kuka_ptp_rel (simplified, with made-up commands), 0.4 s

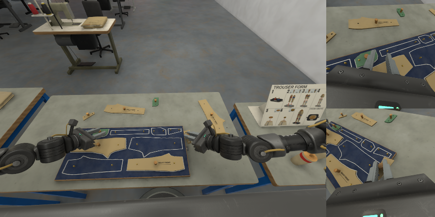R joints 57 54 -112 135 14 -46 -122, 407 -142 89, 56 56 -61, 70 -71 0, 14. L joints 47 75 -93 127 3 -27 -113, 450 305 81, 66 -42 -63, -53 -85 0, 31. Torso joints 820. Base. Camera 125 -4 660, 63 -3 -78, -5 -100 0

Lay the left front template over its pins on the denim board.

R: PTP_REL {A1 -0.83, A2 -15.51, A3 5.28, A4 -8.16, A5 5.41, A6 -20.27, A7 6.65}
R: GRIP(0.5)
L: PTP_REL {A1 9.44, A2 -10.40, A3 2.13, A4 -16.12, A5 -12.77, A6 14.15, A7 2.84}
SET_torso({t1 1.0})
